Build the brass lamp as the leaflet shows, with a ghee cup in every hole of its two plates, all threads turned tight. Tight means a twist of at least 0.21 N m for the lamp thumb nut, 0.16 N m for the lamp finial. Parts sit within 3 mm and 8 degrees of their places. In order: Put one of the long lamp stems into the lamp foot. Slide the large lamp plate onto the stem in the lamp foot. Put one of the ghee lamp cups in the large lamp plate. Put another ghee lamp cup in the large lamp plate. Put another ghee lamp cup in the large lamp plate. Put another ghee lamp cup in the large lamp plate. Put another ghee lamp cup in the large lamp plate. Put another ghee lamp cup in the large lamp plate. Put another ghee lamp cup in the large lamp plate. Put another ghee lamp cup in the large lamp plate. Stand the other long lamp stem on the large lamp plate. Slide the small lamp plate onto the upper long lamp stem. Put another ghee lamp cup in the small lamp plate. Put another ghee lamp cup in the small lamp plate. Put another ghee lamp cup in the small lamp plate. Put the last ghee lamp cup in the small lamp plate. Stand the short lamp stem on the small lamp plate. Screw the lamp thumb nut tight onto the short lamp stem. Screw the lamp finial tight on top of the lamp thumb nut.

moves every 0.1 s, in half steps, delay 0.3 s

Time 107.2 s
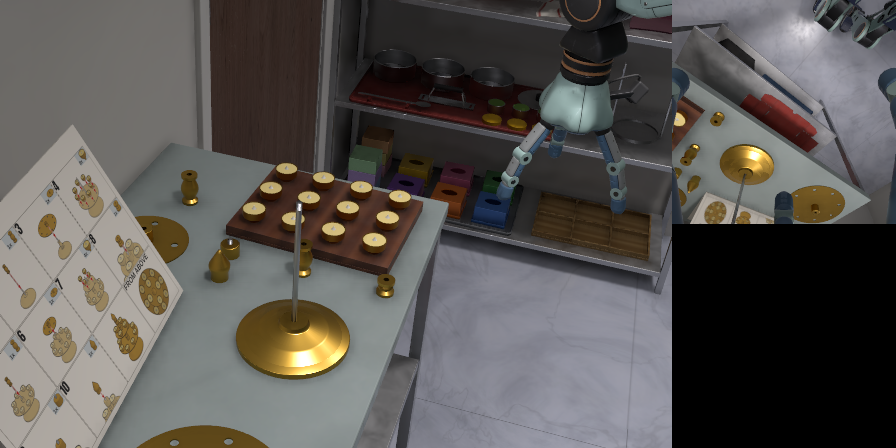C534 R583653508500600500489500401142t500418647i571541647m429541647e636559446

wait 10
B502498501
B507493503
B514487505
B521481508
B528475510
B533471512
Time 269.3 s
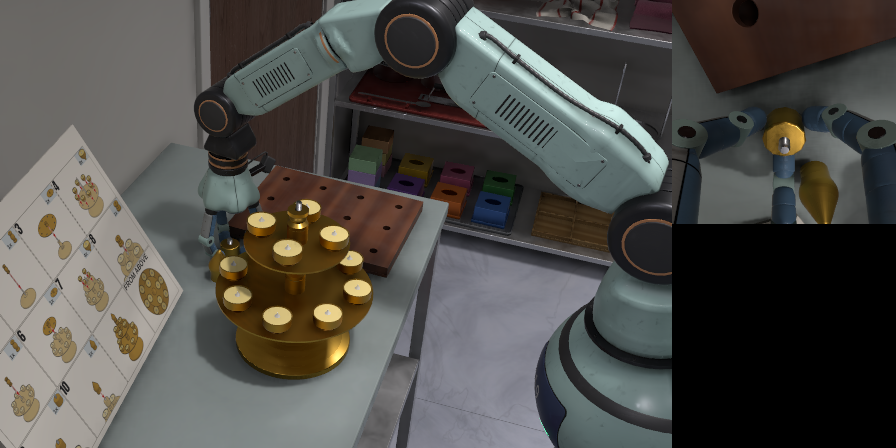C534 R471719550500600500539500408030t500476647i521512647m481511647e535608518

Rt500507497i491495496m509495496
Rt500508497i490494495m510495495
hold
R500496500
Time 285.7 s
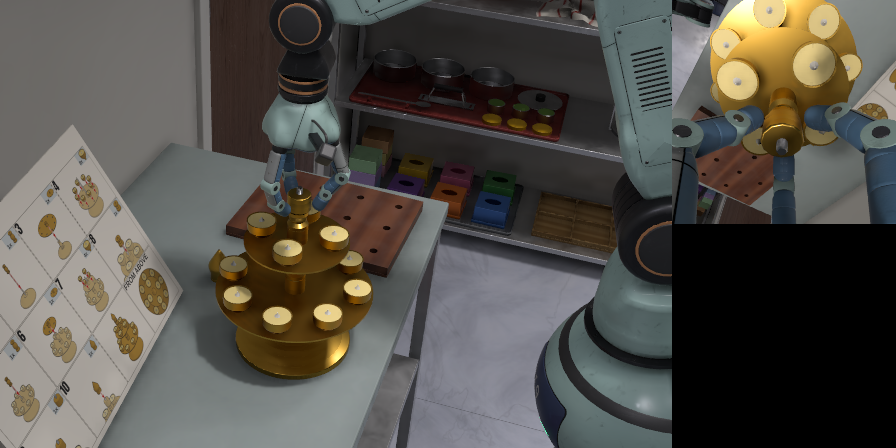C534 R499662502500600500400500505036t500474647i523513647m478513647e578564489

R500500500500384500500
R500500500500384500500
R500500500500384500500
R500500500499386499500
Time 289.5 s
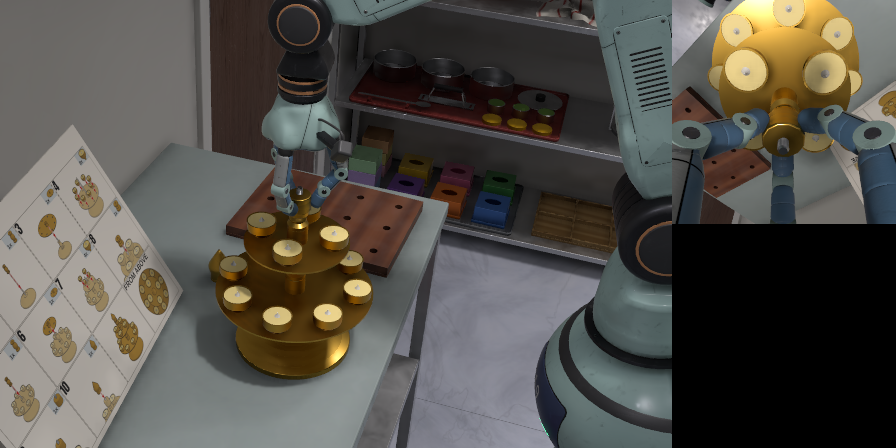C534 R499662502500600501400500502025t500479647i518510646m482509646e577564489

R499498499500606500500
R499498499500606500500
R499498499501606501500
R499498499501604501500
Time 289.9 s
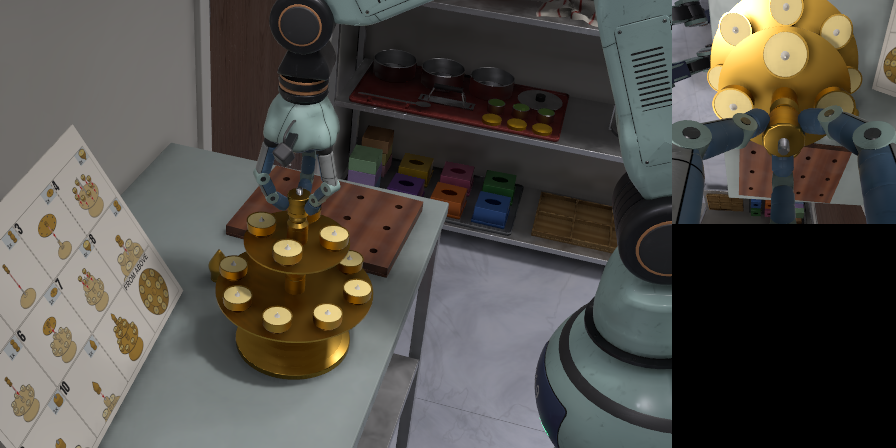C534 R499662502500600501432499573025t500479647i518510646m482509647e578564489

R499498499501606501500
R499498499501606501500
R499498499501606501500
R499498501500606500500
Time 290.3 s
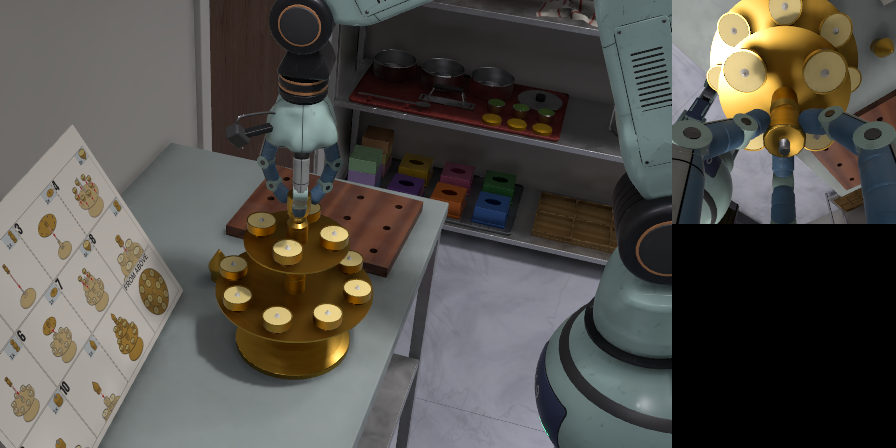C534 R499662502500600500505500600025t500480646i518511646m482510647e577564489

R499498501500606500500
R500498500501606501500
R500498500501600501500i486491493m516491492
R500498500500562500500
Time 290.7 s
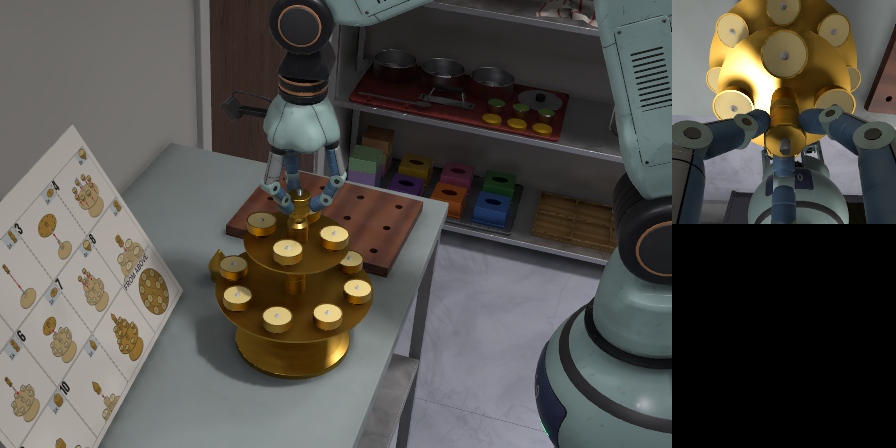C534 R499662502500600500575500567025t500480646i518511647m482510647e577564489

R500498500500522500500
R500498500500504500500t500510495i487493494m513492493
Rt500508497i490494496m511493495
R500498500500496500500t500506497i492496496m508495496
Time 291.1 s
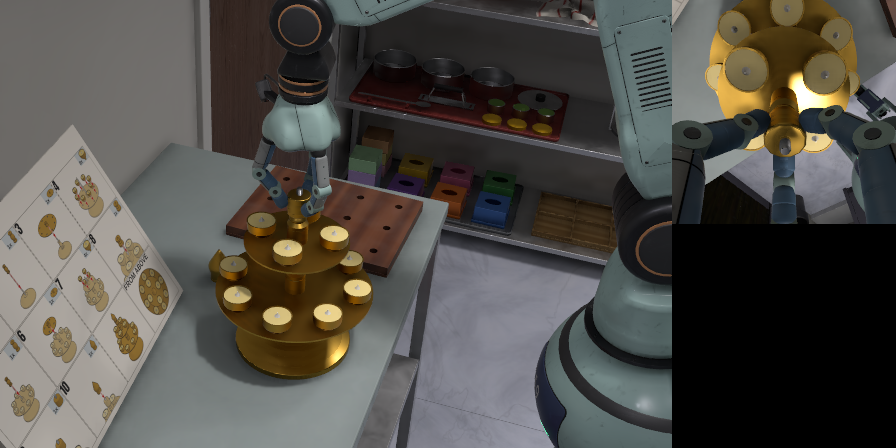C534 R499662502500600500600500507025t500480646i519510647m482510647e578564489

R500498500500480500500t500502499i497498499m503498499
R500498500500458500500t500499500i501500500m499501500
R500498500500426500500t500497500i503501500m498502500
R500500500499398499500t500496500i504502500m497503500
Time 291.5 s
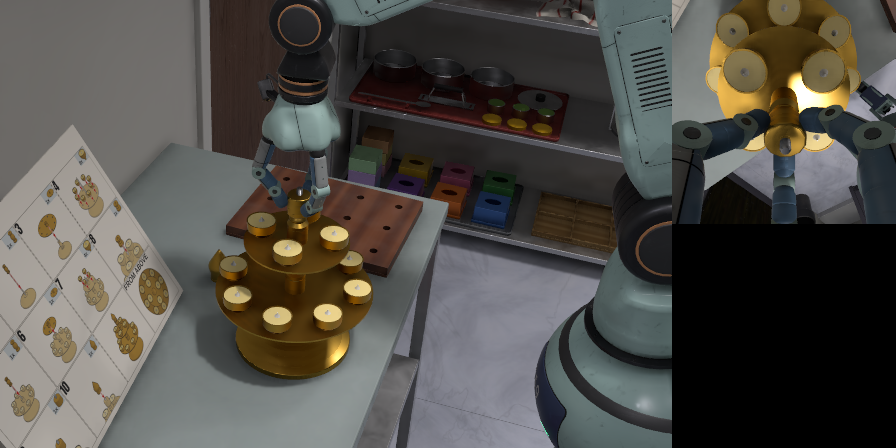C534 R499662502500600500600500506026t500480646i519511647m482511647e578564489

R500502500499386499500
R500502500499384499500t500498500i502501500
R500500500499384499500t500499500m499500500
R500500500497384500500t500499500
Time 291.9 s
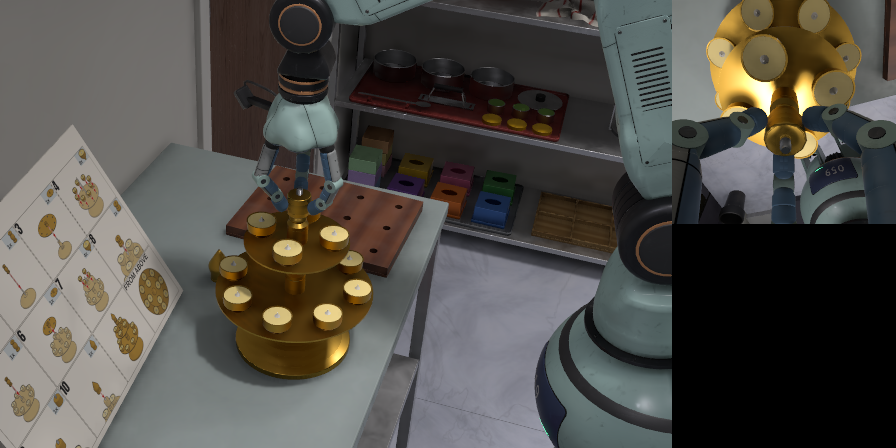C534 R499662502500600500584500555032t500476646i522512647m479512647e578564489

R500500500499384501500
R500500500500382500500i500500499
R500500500500382500500
R500500500499386499500
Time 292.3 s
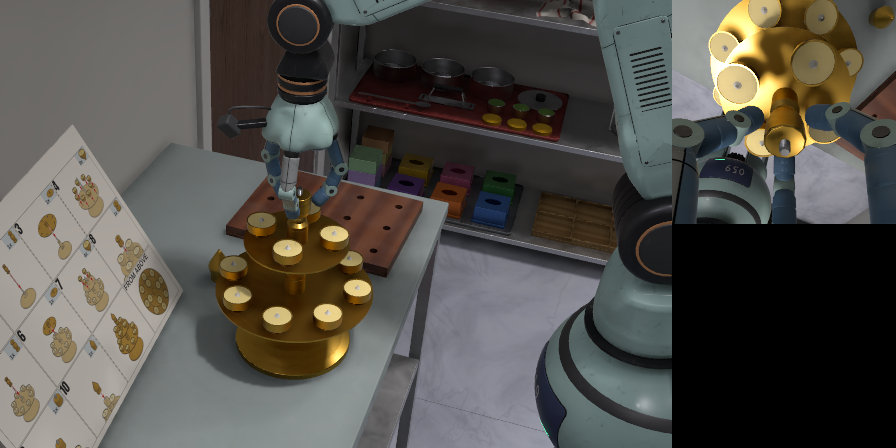C534 R499662502500600500512500599036t500474647i523513647m478513647e577564489

R500500500499384499500
R500500500500384500500
R500500500500384500500
R500500500499384499500
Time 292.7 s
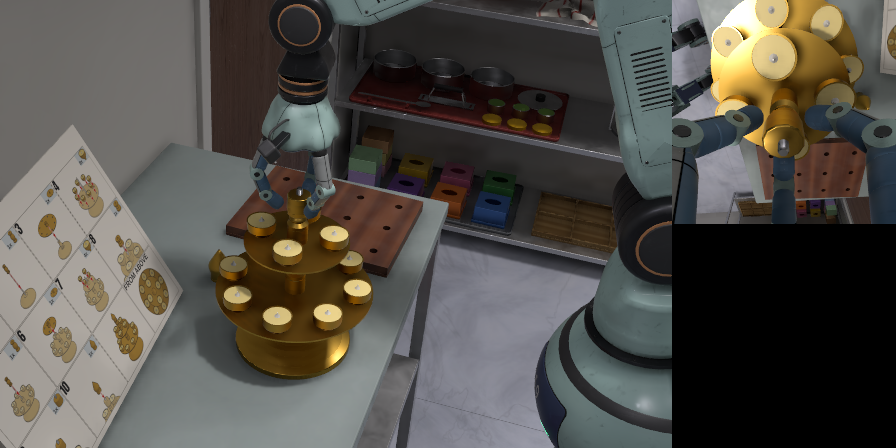C534 R499662502500600500431500572036t500474647i523513646m478513647e577564489

R500500500499384499500
R499500501500384500500
R500500500500384500500
R500500500499384499500
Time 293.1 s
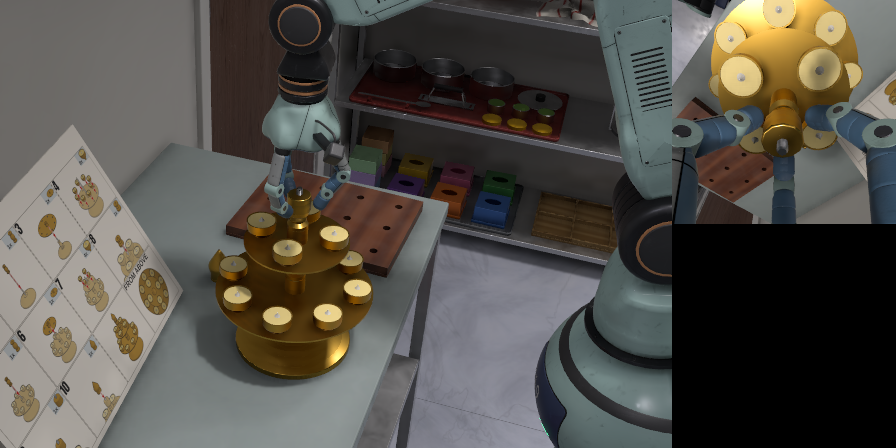C534 R499662502500600500400500493036t500474647i523513646m478513647e577564489

R500500500499384499500
R500500500500384500500
R500500500499384501500
R500500500499384499500
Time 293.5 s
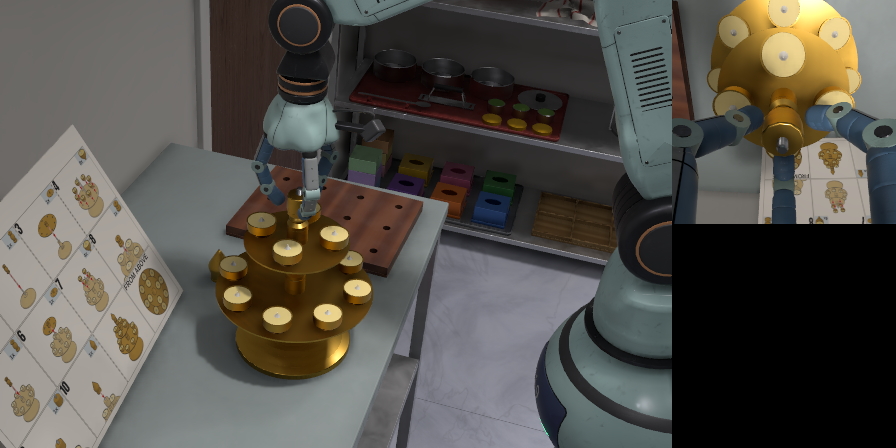C534 R499662502500600500441500419036t500474647i523513646m478513647e577564489

R500500500500384500500
R500500500500384500500
R500500500500384500500
R500500500499392499500
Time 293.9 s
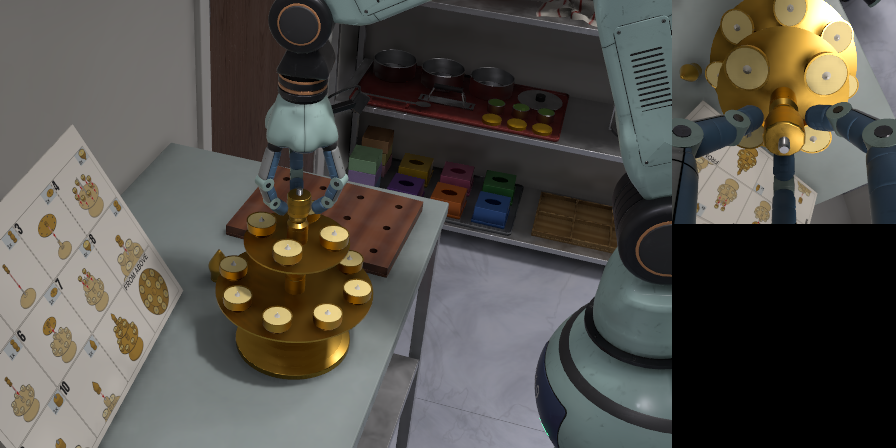C534 R499662502500600500524500403036t500474647i523513646m478513647e577564489

R500500500499432499500
R500500500500476500500
hold
hold
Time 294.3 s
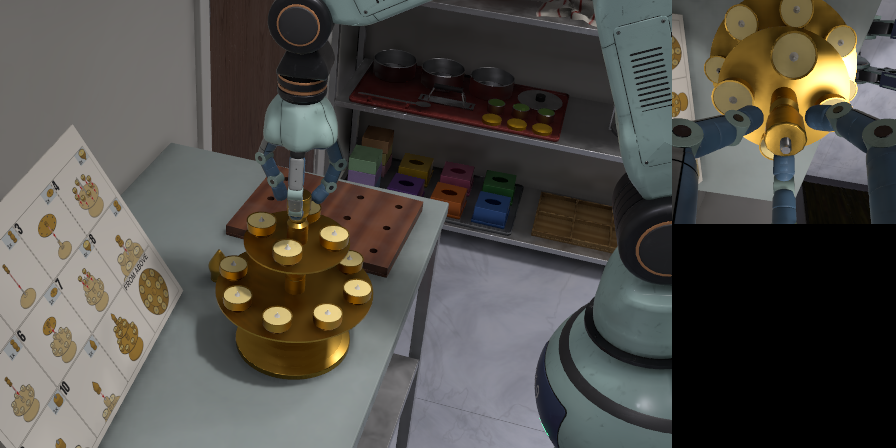C534 R499662502500600500589500455036t500474647i523513646m478513647e577564489

R500500500499508501500t500505500i496498500m505497499
R500500500500516500500
R500500500500520500500t500505500m505497500
R500500500500520500500t500505500i496498500m502499500
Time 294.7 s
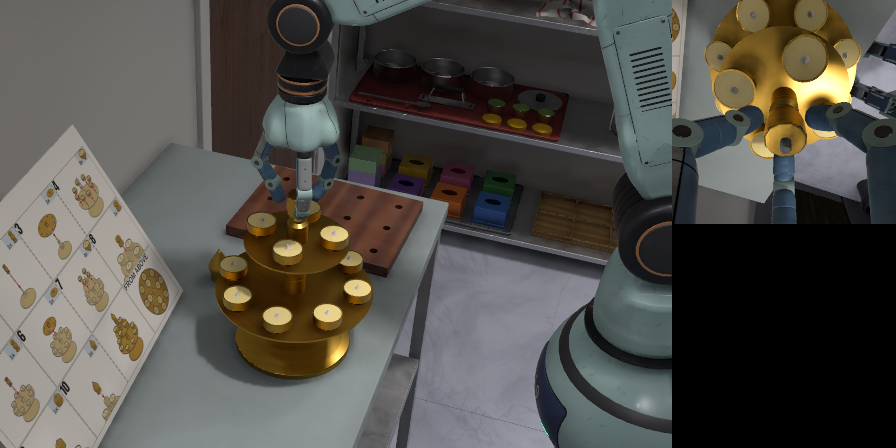C534 R499662502500600500593500464036t500474647i523513646m478513647e577564489

R500500500500526500500t500503499i497498499m503498499
R500502500500538500500t500507497i491495496m509494495
R500502500500566500500t500511495i485493493m514491492
R500500500500592500500t500511495i485493493m514490492
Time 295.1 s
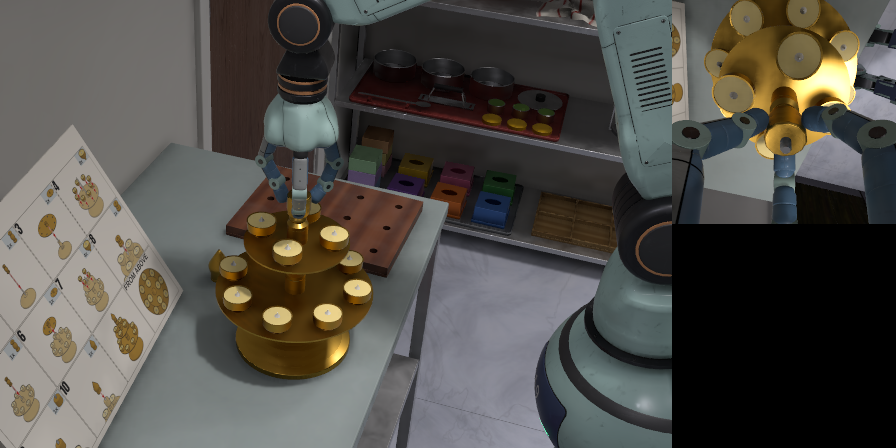C534 R499662502500600500588500452028t500478647i521511647m481511647e577564489

R500500500500602500500t500511495
R500500500501604499500m513491493
R501500499501606499500
R501500499501606501500
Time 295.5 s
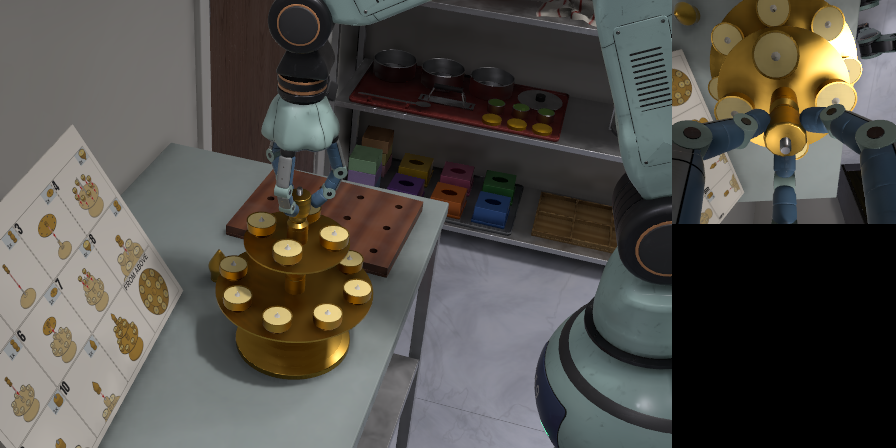C534 R499662502500600500556500417026t500479646i520511646m483510646e577564489

R501498499501606501500
R500498500500606500500
R499500499500608500500
R500500497500608500500
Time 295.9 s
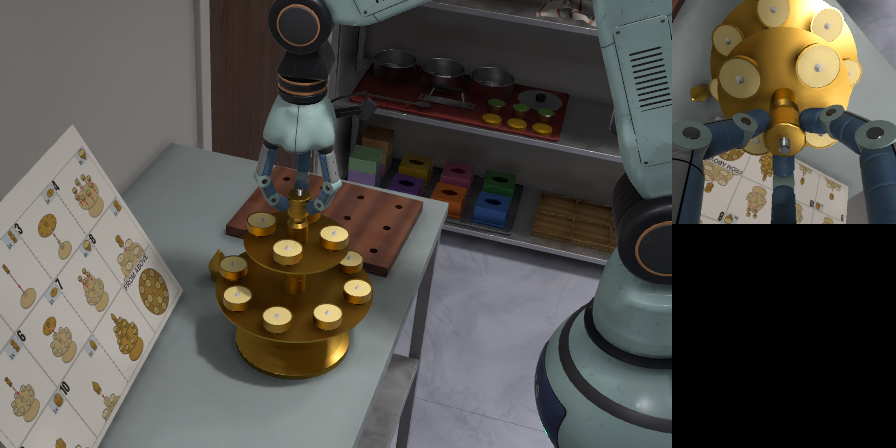C534 R499662502500600500481500402026t500479646i519511646m482510646e577564489

R500498497500606500500
R499498499500606500500
R499500499500606500500
R499498499500608500500i488494494m515493493
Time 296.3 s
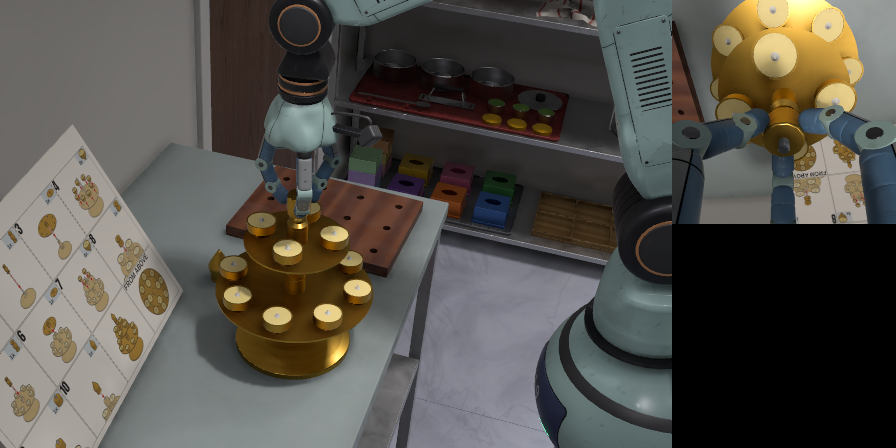C534 R499662502500600500416500445026t500479647i518510646m482509646e577564489

R499498499501606501500
R499498499501606501500
R499498499500606500500
R499498499500606500500
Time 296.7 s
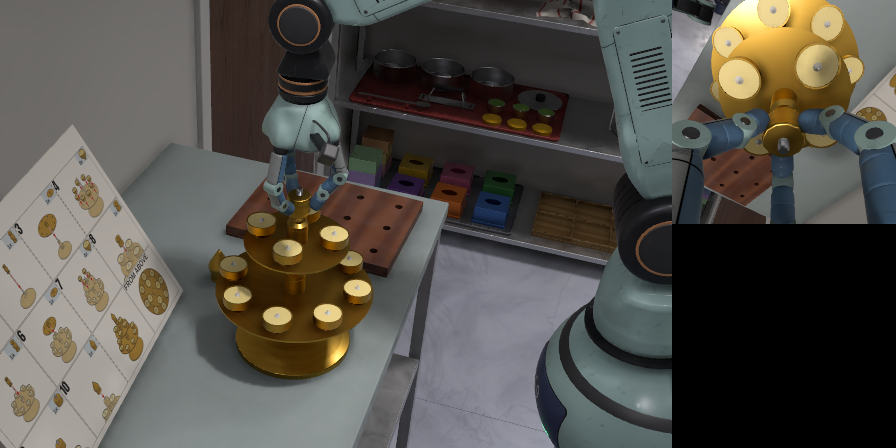C534 R499662502500600500403500522026t500479647i518511646m482509646e577564489

R499498499501606501500
R499498499501606501500
R499498499500606500500
R497498500500606500500
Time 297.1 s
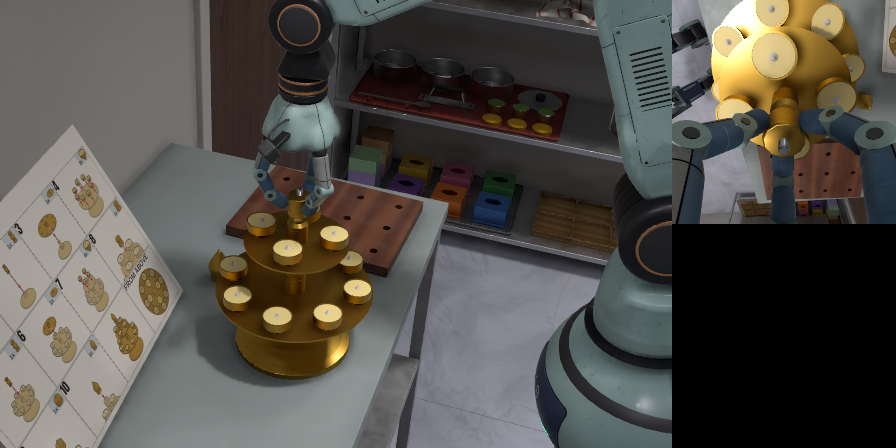C534 R499662502500600500448500585026t500479646i518511646m482510646e577564489

R497498500501606501500
R497498500501606501500
R497498500500606500500t500511495i488492494m515492492
R499498501500606500500
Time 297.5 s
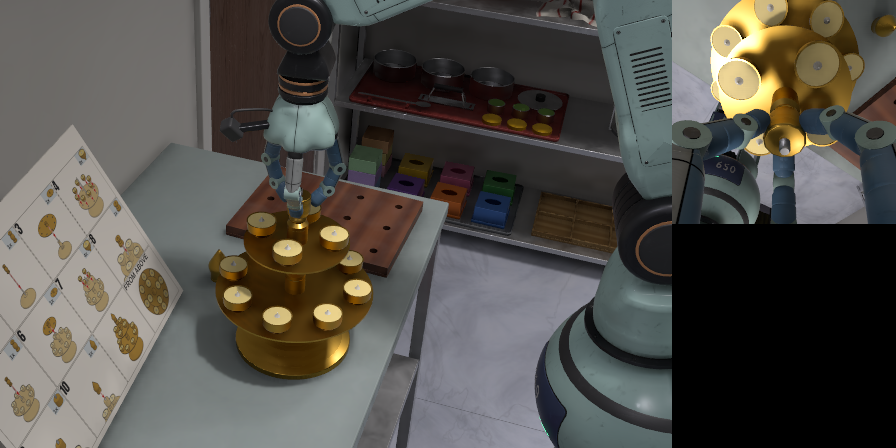C534 R499662502500600500525500597026t500480646i518511646m482510646e577564489

R500498500503606500500
R500498500503598500500
R499498501500562500500
R499498501500522500500
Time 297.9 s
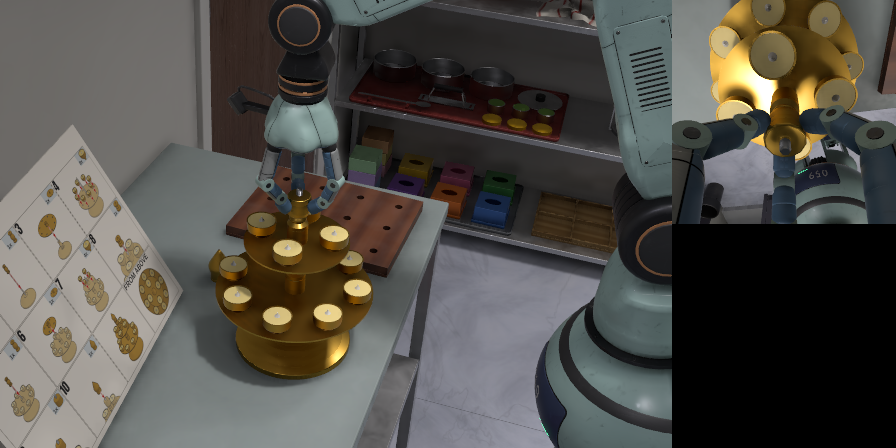C534 R499662502500600500587500550026t500480646i519511646m482511646e577564489

hold
hold
R500498500500480500500t500508497i490495496m511493495
R500498500499456501500t500503499i496498499m504498499
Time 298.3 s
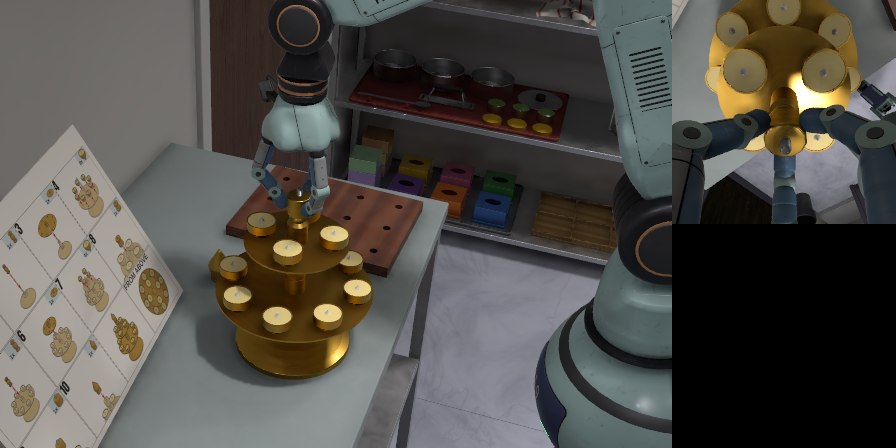C534 R499662502500600500600500504026t500480646i519511646m483511646e577564489

R500498500499424501500t500499500i501500500m499501500
R500500500500398500500t500497500i503501500m498502500
R500500500500386500500t500496500i504501500m498502500
R501502501500384500500
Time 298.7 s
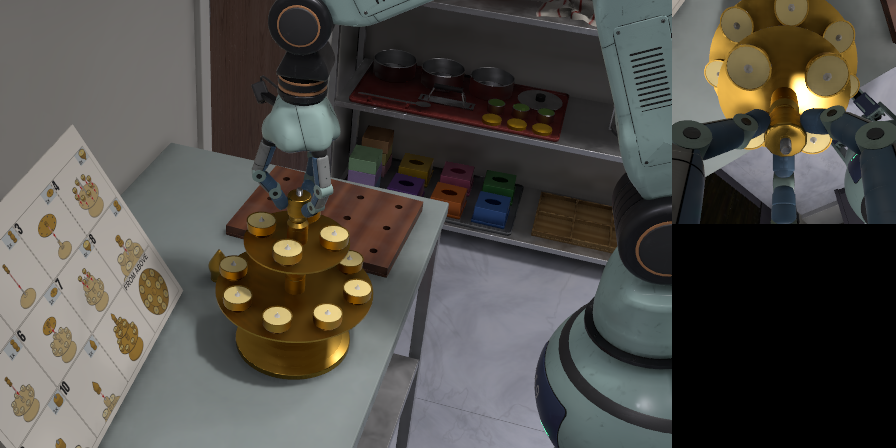C534 R499662502500600500596500527027t500479646i519512646m481511647e578564489

R501502501500386500500i501500500
R500500500499384499500t500499500m499501500
R500500500499382499500t500499500
R499500501499382501500m499501500
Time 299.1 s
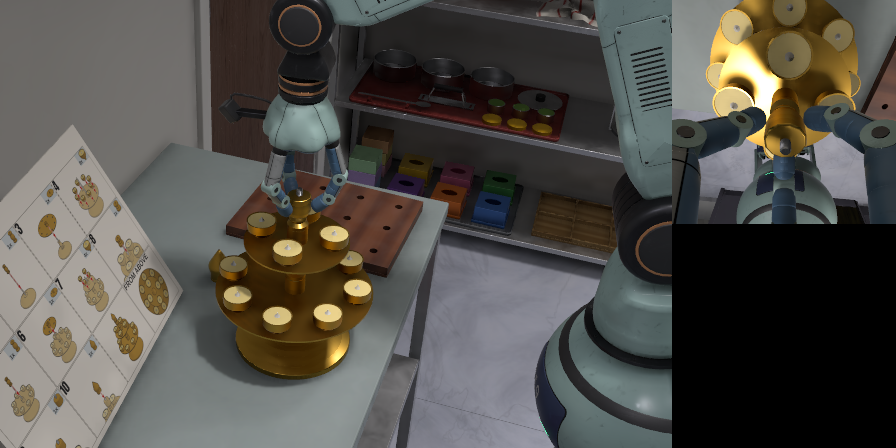C534 R499662502500600500544500590034t500475647i523513647m479512647e578564489

R500500500499384501500t500499500m499500500
R500500500500384500500
R500500500500384500500
R500500500499384499500
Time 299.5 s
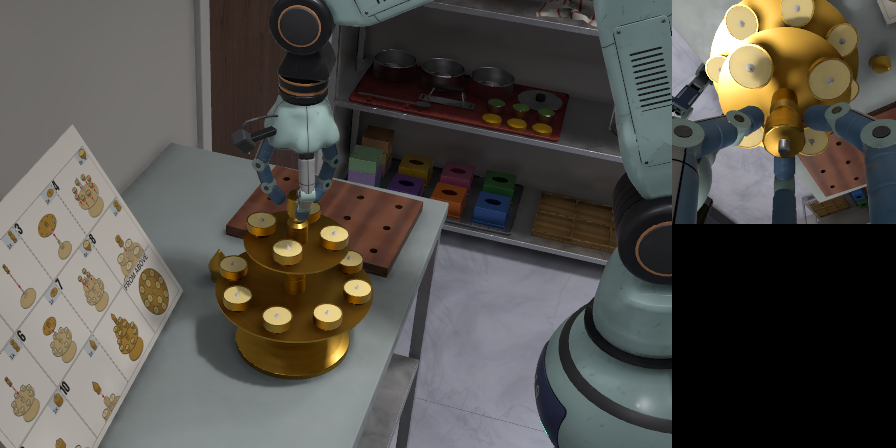C534 R499662502500600500469500595035t500474647i523513646m478513647e578564489

R500500500500382500500
R500500500500382500500
R500500500500384500500
R500500500500384500500
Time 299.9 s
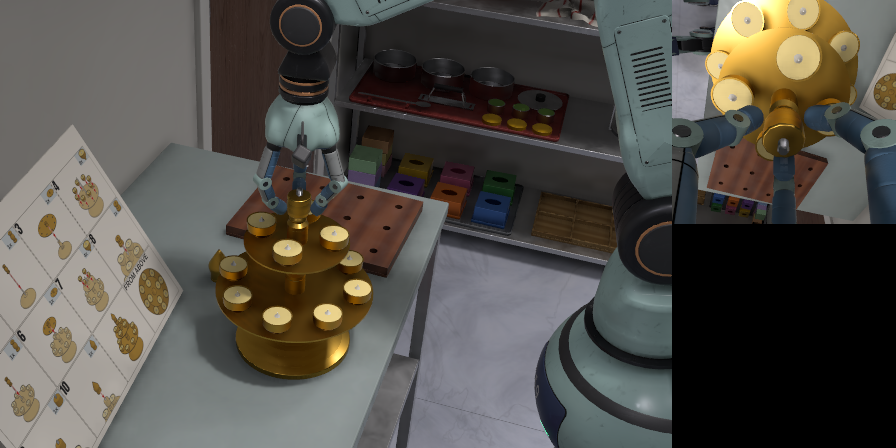C534 R499662502500600500407500537036t500474647i523513646m478513647e578564489

R500500500500384500500
R500500500500386500500
R500500500500382500500
R500500500500384500500
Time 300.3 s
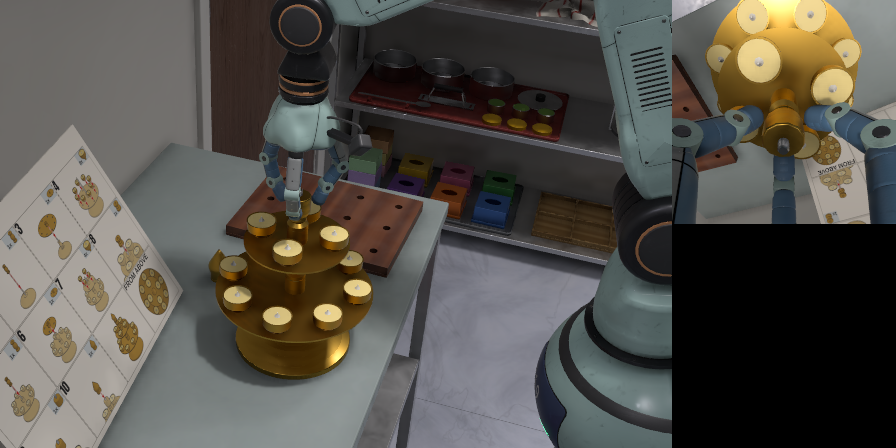C534 R499662502500600500413500452036t500474647i523513646m478513647e578564489

R500500500500384500500
R500500500500384500500
R500500500500384500500
R500500500500384500500
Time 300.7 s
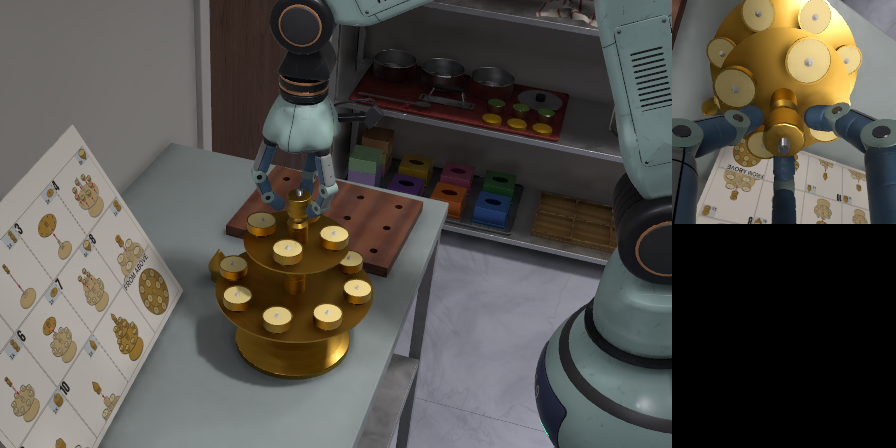C534 R499662502500600500481500402036t500474647i523513646m478513647e578564489

R500500500500384500500
R500500500500392500500
R500500500500432500500
R500500500500476500500
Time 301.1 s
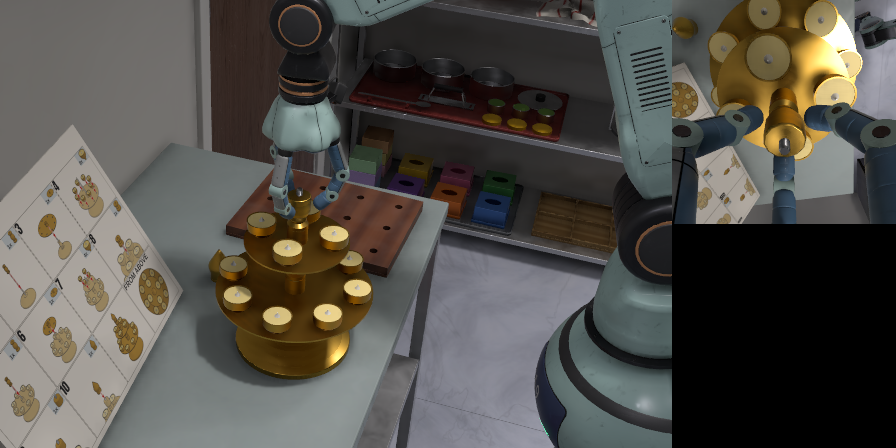C534 R499662502500600500563500422036t500474647i523513646m478513647e577564489

hold
hold
R500500500500508500500t500505500i496498500m505497500
R500500500500516500500
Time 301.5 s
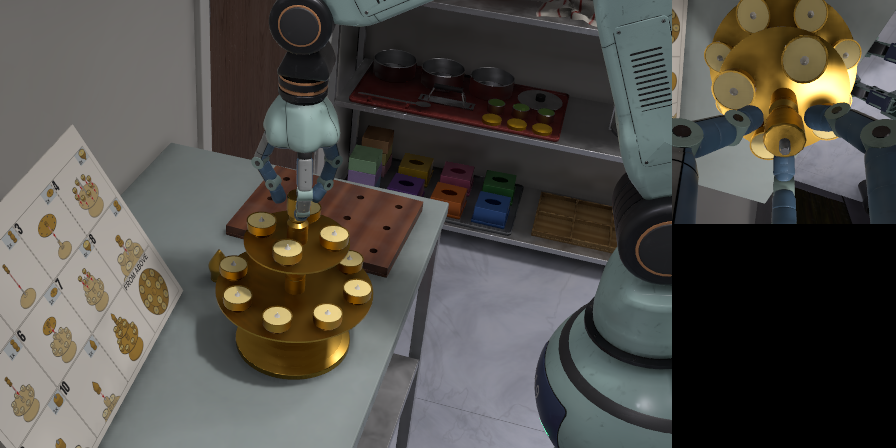C534 R499662502500600500593500464036t500474647i523513646m478513647e577564489

R500500500500518500500t500505500i496498500m505497500
R500500500500520500500i499500500m501499499
R500500500500526500500t500506497i492495496m509494495
R500500500500538500500t500512494i484491492m517490491
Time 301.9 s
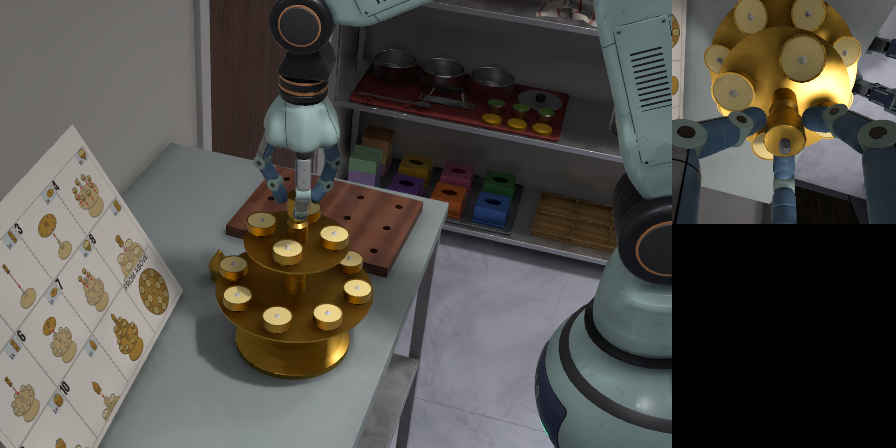C534 R499662502500600500591500459030t500477647i521512647m480511647e577564489

R500500500500566500500t500517492i478488488m522487487
R500500500500594500500
R500498500500604500500m520487488
R500498500500606500500i479490488
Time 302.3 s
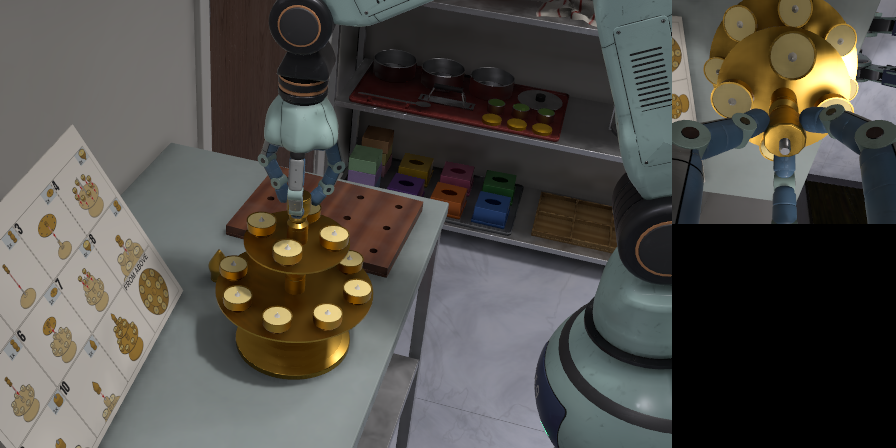C534 R499662502500600500581500441026t500479646i519510646m483511646e577564489

R500498500500608500500
R500498500500608500500
R500498500500606500500
R501498499500608500500
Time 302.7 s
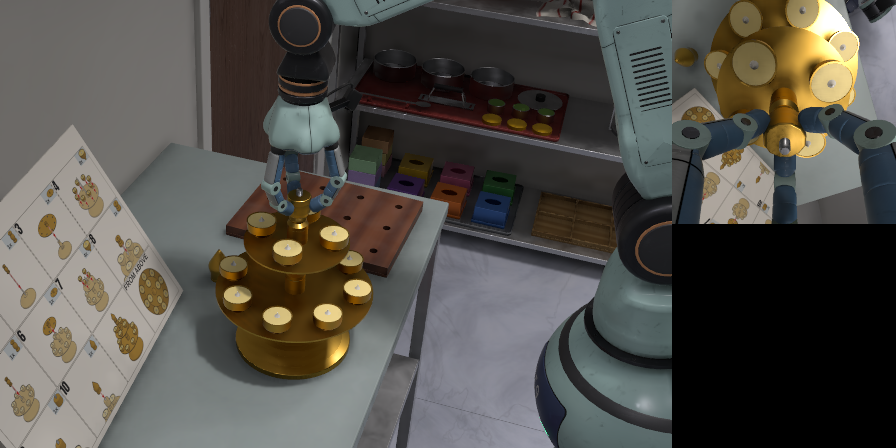C534 R499662502500600500519500402025t500479646i519510646m483511646e577564489

R501498499501608499500
R500498500501608499500
R500498500500606500500
R501498499500606500500
